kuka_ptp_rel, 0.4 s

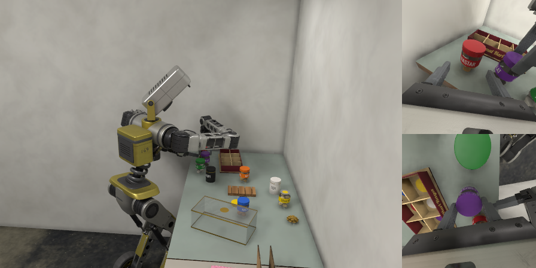R joints 81 18 -84 95 82 -94 -148, 424 -20 87, 0 0 -100, -70 72 0, 55. L joints 72 48 -119 128 -27 -61 -74, 435 90 50, 85 -39 -34, -42 -91 0, 84. Torso joints 317. Base. Camera -955 -1383 938, 66 67 -35, 72 -70 2

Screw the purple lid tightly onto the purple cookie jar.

R: PTP_REL {A1 -1.40, A2 -0.05, A3 0.69, A4 -0.34, A5 -1.11, A6 -0.07, A7 21.51}
R: GRIP(45.2)
L: PTP_REL {A1 -0.02, A2 -0.03, A3 0.01, A4 -0.15, A5 0.02, A6 0.13, A7 0.07}
